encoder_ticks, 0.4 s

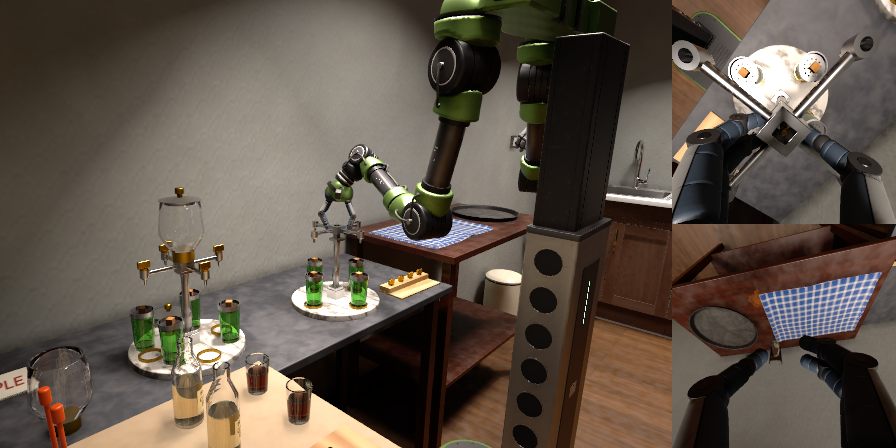R joints 74 30 122 7 -104 -143, 305 -700 494, 50 -4 -87, 9 100 0, 34, tips 0 -26 146, 12 25 147, -12 25 146. L joints -18 8 110 -36 -94 -139, 520 159 252, -5 11 -99, 81 59 2, 34, tips 0 27 145, 12 -27 146, -12 -23 146. Torso joints 770. Base. Camera -464 1181 608, 68 -70 -23, -71 -70 2
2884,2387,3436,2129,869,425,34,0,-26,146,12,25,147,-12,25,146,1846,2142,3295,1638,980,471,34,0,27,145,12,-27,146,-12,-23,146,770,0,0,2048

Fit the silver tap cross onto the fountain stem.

2885,2387,3436,2129,869,425,34,0,-27,145,12,25,147,-12,26,146,1844,2135,3279,1638,1000,486,20,0,10,140,12,-11,141,-12,-13,143,770,0,0,2048
